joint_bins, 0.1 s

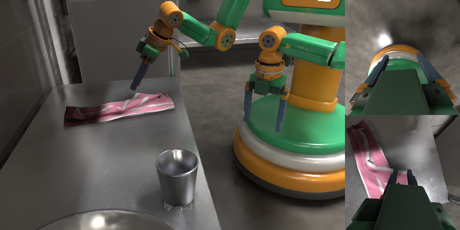R joints 10 14 16 110 -11 -101 41, 357 -387 344, 23 -45 -86, -88 -47 1, 26. L joints 37 1 -83 96 37 -98 88, 224 -40 266, 0 0 -100, 0 -100 0, 80. Torso joints 299. Camera 901 220 682, -66 -57 -49, -63 77 -4

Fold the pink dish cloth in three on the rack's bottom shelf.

124 127 129 124 129 136 129 83 128 128 128 128 128 128 128 255 128
